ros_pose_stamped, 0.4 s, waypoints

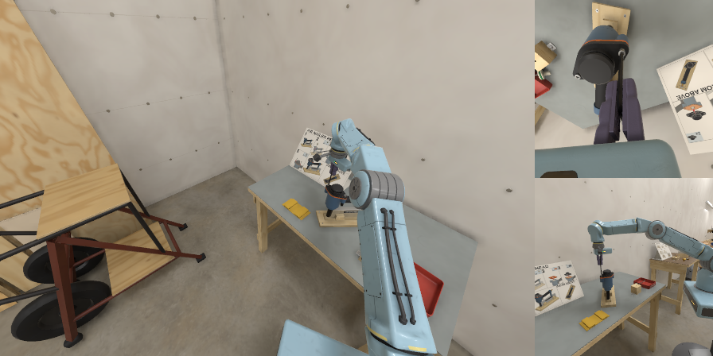R 730 158 1096, -1 -1 -100, 74 67 -1, 4. Camera 20 214 1582, 73 27 -63, 34 -94 0
pose: {position: {x: 0.7300, y: 0.1578, z: 1.0957}, orientation: {x: -0.403, y: -0.915, z: 0.005, w: 0.003}}
gripper: {position: 0.0042}

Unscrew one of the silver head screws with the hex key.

pose: {position: {x: 0.7273, y: 0.1555, z: 1.0962}, orientation: {x: -0.734, y: -0.679, z: 0.006, w: 0.001}}
gripper: {position: 0.0000}
